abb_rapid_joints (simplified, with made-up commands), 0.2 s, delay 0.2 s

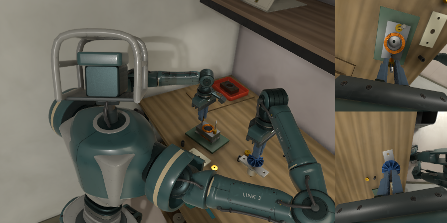R joints 131 77 -104 121 -68 107 -33, 330 -330 270, 0 0 -100, -98 18 0, 7. L joints 84 6 -82 62 82 -94 -44, 544 4 108, 0 0 -100, -99 17 0, 15. Torso joints 373. Base. Camera -341 -491 930, 62 49 -62, 62 -78 1
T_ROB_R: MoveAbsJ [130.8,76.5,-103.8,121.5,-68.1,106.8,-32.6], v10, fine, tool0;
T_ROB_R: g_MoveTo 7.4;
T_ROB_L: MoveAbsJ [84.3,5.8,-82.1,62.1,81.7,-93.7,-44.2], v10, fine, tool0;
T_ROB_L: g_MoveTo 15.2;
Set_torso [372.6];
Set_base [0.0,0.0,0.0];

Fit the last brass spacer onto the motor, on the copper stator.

T_ROB_R: MoveAbsJ [130.9,76.5,-103.8,121.5,-68.0,106.9,-32.6], v10, fine, tool0;
T_ROB_R: g_MoveTo 0.2;
T_ROB_L: MoveAbsJ [81.8,5.7,-82.9,61.8,80.0,-91.4,-44.5], v50, fine, tool0;
T_ROB_L: g_MoveTo 9.7;
Set_base [0.1,0.2,0.0];
